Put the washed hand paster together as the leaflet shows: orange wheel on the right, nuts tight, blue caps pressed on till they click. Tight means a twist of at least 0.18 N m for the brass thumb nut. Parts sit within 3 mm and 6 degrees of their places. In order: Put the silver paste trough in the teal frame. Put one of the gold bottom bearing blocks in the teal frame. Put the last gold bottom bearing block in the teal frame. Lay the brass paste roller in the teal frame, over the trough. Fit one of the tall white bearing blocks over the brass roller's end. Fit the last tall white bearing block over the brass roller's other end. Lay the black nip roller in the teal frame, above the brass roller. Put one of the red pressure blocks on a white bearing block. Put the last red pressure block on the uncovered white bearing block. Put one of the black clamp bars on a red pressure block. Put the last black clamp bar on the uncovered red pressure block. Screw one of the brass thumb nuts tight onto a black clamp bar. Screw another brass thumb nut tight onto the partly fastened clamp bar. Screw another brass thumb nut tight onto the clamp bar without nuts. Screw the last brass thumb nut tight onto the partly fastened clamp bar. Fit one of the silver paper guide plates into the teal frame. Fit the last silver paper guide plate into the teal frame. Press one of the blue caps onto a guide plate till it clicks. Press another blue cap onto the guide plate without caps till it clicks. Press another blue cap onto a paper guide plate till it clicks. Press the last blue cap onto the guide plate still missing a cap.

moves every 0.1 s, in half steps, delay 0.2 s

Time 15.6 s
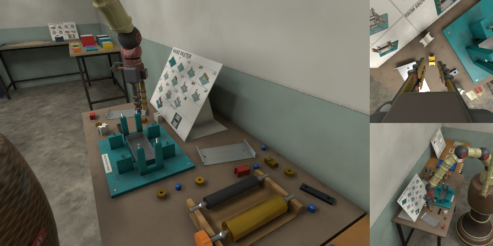C529 R452589453500600499487499401035e421441389

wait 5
R499504498
R497512495
R497524495
R499530498
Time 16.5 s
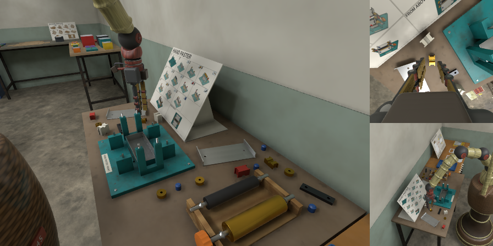C529 R452590454500600500487500401035e421441389

R497530497
R499520498
R499512498
R499506498
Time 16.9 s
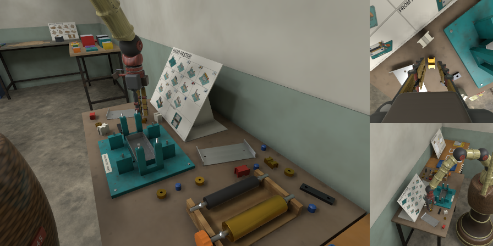C529 R452597453499600499487499401035e422445392

hold
hold
R499496498500500498474
hold
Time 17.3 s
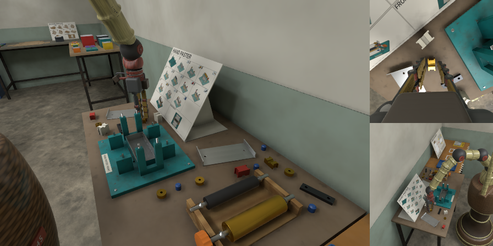C529 R452599453500600500487500401035e422447392

hold
hold
hold
hold
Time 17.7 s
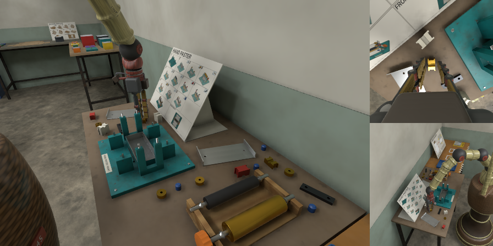C529 R452599453500600500487500401033e422447392

hold
hold
hold
hold
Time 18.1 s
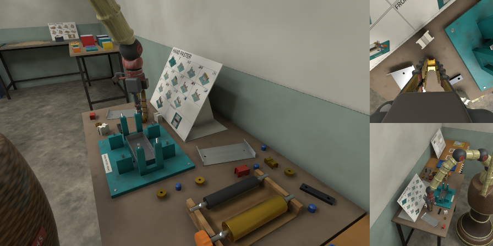C529 R452599453500600500487500401020e422447392

hold
hold
R499486498
R497472497500496500500
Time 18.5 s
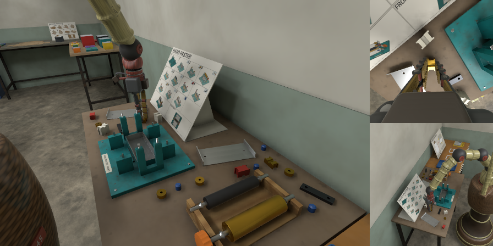C529 R452599453500600500487500401020e422447392

R498446493500490500500
R497426487500482500500
R498412475500474500500
R498408460500468502500
